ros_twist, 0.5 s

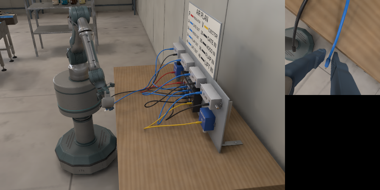R 298 -408 781, 24 12 -96, 47 -88 1, 20. Base. Camera 487 -1783 1663, 1 87 -50, 100 -1 -1

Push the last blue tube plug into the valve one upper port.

twist: {linear: {x: -0.005, y: 0.004, z: -0.006}, angular: {x: 0.03, y: 0.00, z: -0.02}}
gripper: {position: 0.020}
cmd_vel: {linear: {x: 0.000, y: 0.000}, angular: {z: 0.000}}
